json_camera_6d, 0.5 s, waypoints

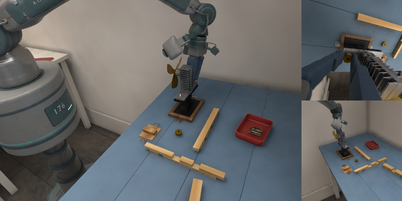R 164 -86 813, -8 89 45, -62 31 -72, 22. Base. Camera 1340, -12 -81 -58
{"arm": {"position": [0.164, -0.086, 0.813], "rotation": [0.779, 0.340, -0.527, -0.622, 0.312, -0.718], "gripper": 0.022}, "base": [0.000, 0.000, 0.000]}

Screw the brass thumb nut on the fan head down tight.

{"arm": {"position": [0.161, -0.091, 0.823], "rotation": [-0.280, 0.604, -0.746, -0.955, -0.258, 0.149], "gripper": 0.009}, "base": [0.000, 0.000, 0.000]}
